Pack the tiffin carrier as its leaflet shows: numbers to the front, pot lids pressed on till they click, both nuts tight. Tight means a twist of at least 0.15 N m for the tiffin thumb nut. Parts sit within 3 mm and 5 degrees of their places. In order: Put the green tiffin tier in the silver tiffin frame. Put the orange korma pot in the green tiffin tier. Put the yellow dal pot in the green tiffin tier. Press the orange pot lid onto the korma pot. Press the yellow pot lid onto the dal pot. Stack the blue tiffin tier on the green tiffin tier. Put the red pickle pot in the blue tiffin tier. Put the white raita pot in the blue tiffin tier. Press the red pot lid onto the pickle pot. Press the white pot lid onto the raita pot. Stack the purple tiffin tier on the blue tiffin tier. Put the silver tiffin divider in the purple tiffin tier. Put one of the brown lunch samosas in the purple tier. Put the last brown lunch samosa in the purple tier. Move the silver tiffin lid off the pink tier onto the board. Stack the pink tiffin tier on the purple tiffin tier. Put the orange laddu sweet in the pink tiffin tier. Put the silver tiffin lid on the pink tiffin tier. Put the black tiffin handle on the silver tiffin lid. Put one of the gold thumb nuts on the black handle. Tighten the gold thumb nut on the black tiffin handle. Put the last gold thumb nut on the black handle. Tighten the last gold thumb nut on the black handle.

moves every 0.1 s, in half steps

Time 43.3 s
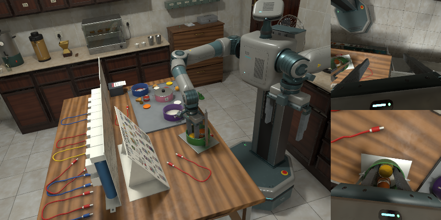C533 R518727520500600500449500586055e508639603 L600660441500600500550500413128e683588463

R503482503
R501454501
R493420498
R483390494
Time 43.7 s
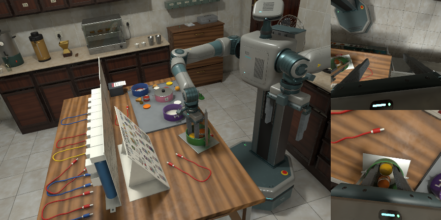C533 R518721520500600500449500586055e508636603 L600660441500600500550500413128e683588463

R462392500
R433422519
R412460549
R405484583
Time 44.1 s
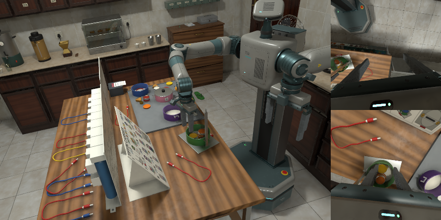C533 R509708522500600500449500586055e507629607 L600660441500600500550500413128e683588463

R410494609e458492596
R418496623
R423498629
R425502630
